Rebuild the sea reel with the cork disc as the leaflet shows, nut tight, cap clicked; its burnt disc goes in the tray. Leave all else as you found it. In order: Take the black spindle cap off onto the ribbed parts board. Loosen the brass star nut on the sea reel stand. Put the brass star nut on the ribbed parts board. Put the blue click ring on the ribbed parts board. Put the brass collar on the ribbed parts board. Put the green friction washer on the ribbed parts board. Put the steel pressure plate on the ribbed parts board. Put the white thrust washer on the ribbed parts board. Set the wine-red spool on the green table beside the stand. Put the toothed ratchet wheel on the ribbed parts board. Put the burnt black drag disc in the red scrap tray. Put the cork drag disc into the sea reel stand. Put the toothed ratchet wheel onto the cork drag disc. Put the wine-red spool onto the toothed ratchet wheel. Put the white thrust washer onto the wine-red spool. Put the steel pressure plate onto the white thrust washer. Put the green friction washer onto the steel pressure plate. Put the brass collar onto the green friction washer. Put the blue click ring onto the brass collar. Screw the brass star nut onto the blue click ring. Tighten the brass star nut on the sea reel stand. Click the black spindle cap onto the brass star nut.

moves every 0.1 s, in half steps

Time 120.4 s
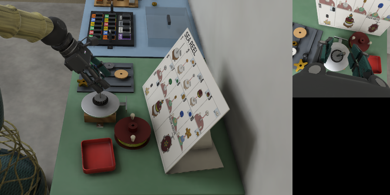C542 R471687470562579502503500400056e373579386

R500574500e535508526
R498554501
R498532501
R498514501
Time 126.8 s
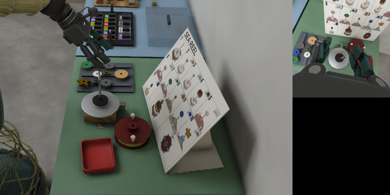C542 R470663474562579502503500400064e369580380

R501560471
R500578491e522504510
R499586498e532506519
R500588500e537506525
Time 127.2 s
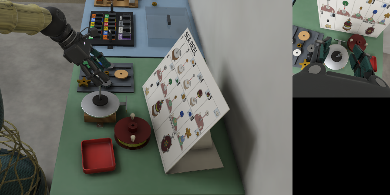C542 R471679470562579502503500400064e373581381

R498586501e538508527
R498582501e540510526
R498574501e538512523
R498554501
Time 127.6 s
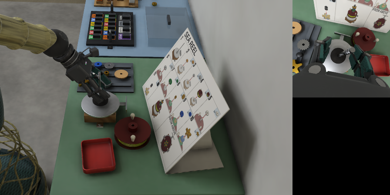C542 R471697470562579502503500400064e381583386

R498534501
R500512500
hold
R500500500
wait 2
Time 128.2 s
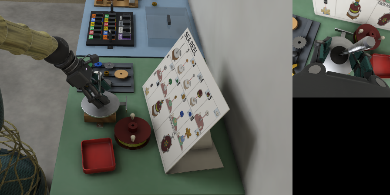C542 R470701470562579502503500400064e384584388

hold
R500500500500500500480
hold
hold
hold
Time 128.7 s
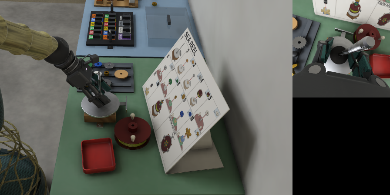C542 R470701470562579502503500400055e384584388

R500498500
R500488500
R500474500
R498448501
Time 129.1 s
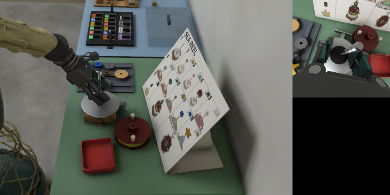C542 R470697470562579502503500400055e382584387

R500424500e459488476
R500408500e458490468
R502400499e456490469
R500394500e457492473
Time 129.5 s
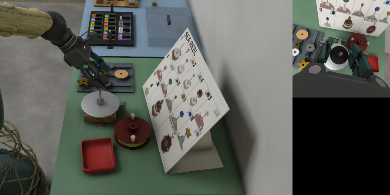C542 R470677470562579502503500400055e373581381

R500396500e461496476
R501410493e468500472
R504430479500498500500
R504458450500496500500
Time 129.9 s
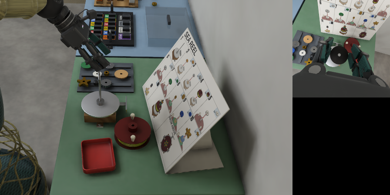C542 R471659467562579502504500400055e365581375

R505484421500496500500e474530426
R508500403500496500500e472542412
R507510396500494500500e470546411
R506520399500494500500e469548415
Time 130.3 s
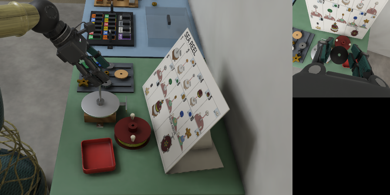C542 R472659445561579506508500400055e359589357

R505532402498494501500e474552420
R506550410498494501500e479554428
R505564421500494500500e485554437
R503576437500496500500e495550448
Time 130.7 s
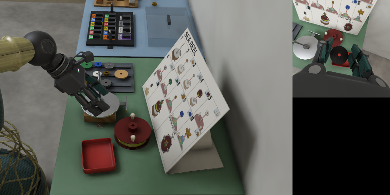C542 R473671426561579509513500401055e354601340

R501588452500496500500e503544457
R502596469500494500500e515538469
R501600482498494501500e525534478
R500596491498496501500e529528487
